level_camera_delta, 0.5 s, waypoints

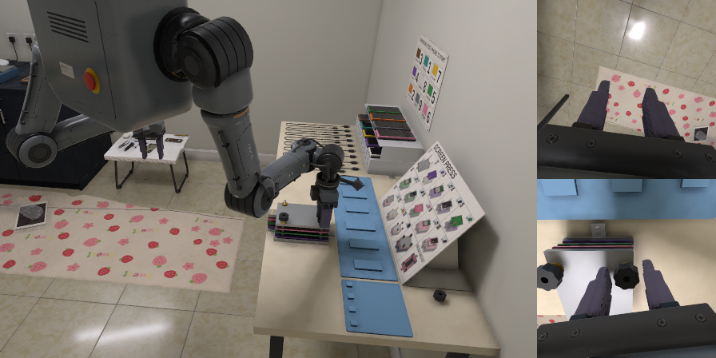R 193 733 992, 0 100 0, 10 0 -100, 42. L -370 641 1204, 2 100 0, -100 2 -2, 44. Base. Camera 828, 2 52 86, 100 -3 0

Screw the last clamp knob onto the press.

R500465500500440500500
